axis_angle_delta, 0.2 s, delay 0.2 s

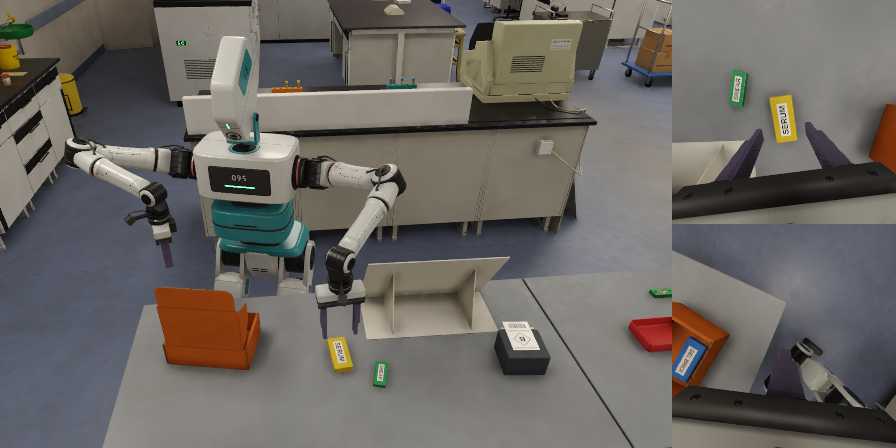R 309 -210 142, 0 0 -100, -86 -50 0, 0. L 491 381 109, -1 0 -100, 34 -94 -1, 77. Base. Camera 1526 519 1164, -83 -12 -55, -15 99 1

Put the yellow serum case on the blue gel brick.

right position: 0.0 0.0 0.0
left position: 0.1 0.0 -7.5; rotation: 0.17 0.98 -0.05 8.5
